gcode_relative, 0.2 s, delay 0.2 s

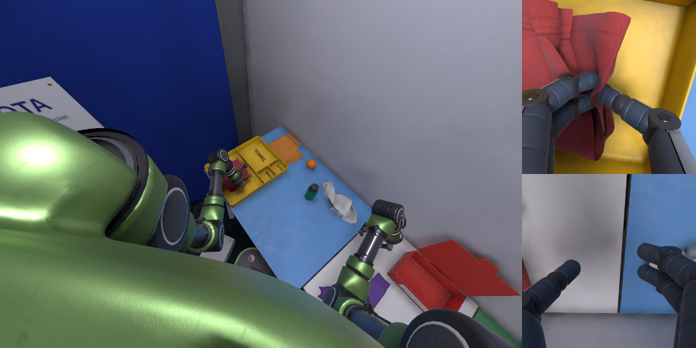R 417 -359 122, 0 0 -100, 38 92 0, 55, tips 0 -37 145, 12 35 146, -12 36 146. L 453 311 64, 26 -8 -96, -42 -91 -4, 0, tips 0 -4 141, 12 -16 145, -12 -17 145. Base. Camera 93 28 933, 45 21 -87, 42 -91 0

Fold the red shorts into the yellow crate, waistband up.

T1 G91 G1 X0.0 Y0.0 Z0.0 A0.0 B0.0 C0.0 S55.3
T2 G91 G1 X0.6 Y2.5 Z3.5 A-1.0 B-1.5 C-0.7 S0.0
